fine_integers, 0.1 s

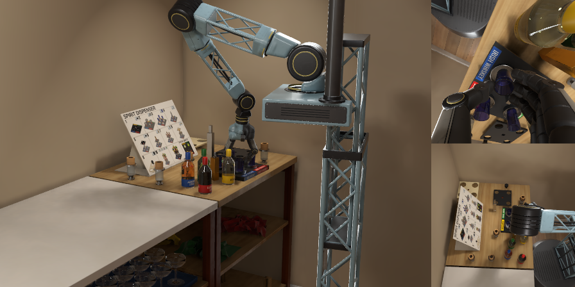R 381 -268 75, 8 -12 -99, 96 27 5, 36, tips 0 -29 176, 30 24 177, 0 30 178, -30 24 177. Base. Camera -310 2367 827, 28 -93 -24, -96 -29 1
38134,-26768,7476,18213,23847,-752,3555,0,-2873,17564,3034,2415,17703,0,3012,17815,-3034,2387,17703,0,0,0

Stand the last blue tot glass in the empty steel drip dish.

38134,-26782,7487,18211,23846,-751,3619,0,-2831,17423,3034,2470,17714,0,3108,17815,-3034,2442,17714,1,0,1
